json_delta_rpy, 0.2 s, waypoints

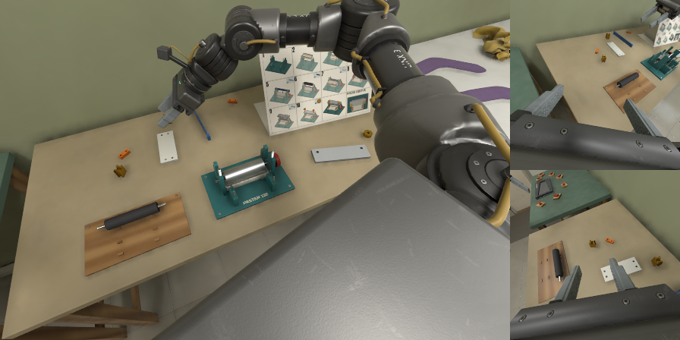R 621 -123 997, 32 70 -64, 91 -42 -1, 51. L 528 349 989, 47 -67 -57, -82 -57 0, 110. Base. Camera 109 -43 1393, 47 -34 -81, -59 -80 0

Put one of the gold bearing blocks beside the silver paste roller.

{"right": {"position": {"x": 0.2, "y": 0.2, "z": 0.9}, "rotation": {"roll": -0.1, "pitch": 0.0, "yaw": 0.0}}, "left": {"position": {"x": -0.1, "y": 0.0, "z": 0.1}, "rotation": {"roll": -0.1, "pitch": 0.0, "yaw": 0.0}}, "base": {"forward": 0.5, "left": 0.0, "turn_left": 4.1}}
